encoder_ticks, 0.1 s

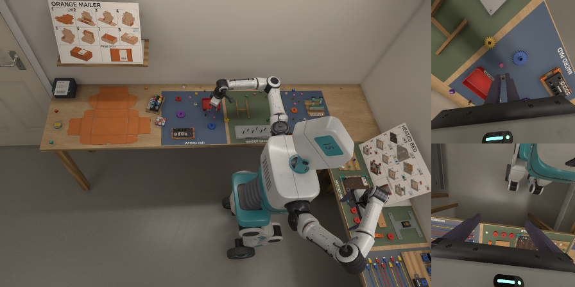R joints -11 136 45 120 -38 86 -128, 303 -217 1064, 0 0 -100, 0 100 0, 128. L joints 105 84 70 104 -88 -89 -39, -267 545 879, -11 7 -99, -50 -86 -1, 14. Torso joints 274. Base. Camera -496 -582 2394, 13 50 -86, 99 -8 10
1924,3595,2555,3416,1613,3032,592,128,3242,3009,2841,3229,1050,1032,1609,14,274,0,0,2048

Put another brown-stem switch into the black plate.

1924,3596,2555,3416,1612,3032,593,128,3232,3134,2826,3154,1084,1008,1653,0,274,0,0,2048
